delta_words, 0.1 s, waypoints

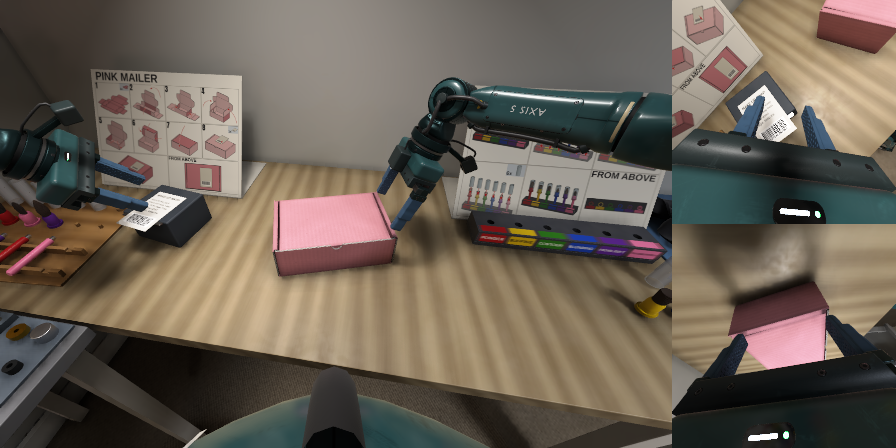R 109 336 430, -37 93 -6, 9 -3 -100, 110. L -360 285 404, 44 76 48, 39 32 -87, 53. Base. Head 0 42. Camera 1219, 0 67 74, 100 0 0

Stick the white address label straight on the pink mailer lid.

R right 0 L left 22 up 2 near 9 tipaway 6 cw 5 tipleft 3 B500500500 E502497
